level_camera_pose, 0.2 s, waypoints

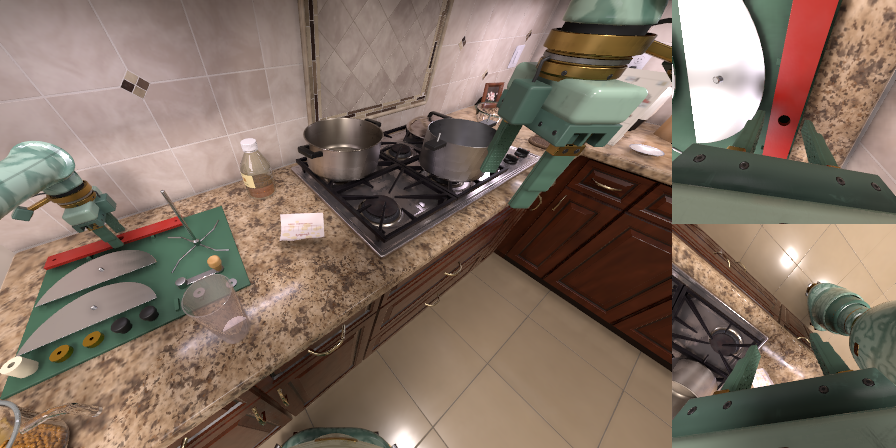R 227 170 254, 0 100 1, -1 1 -100, 70. L -578 440 397, 1 100 1, -51 0 86, 52. Base. Head 0 45. Camera 479, 0 71 71, 100 0 0
R557542313500600501499501400070 L356610349501600501449500586052 B500500500 E500500

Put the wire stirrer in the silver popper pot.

R557542314 L356613349501600501449500586052
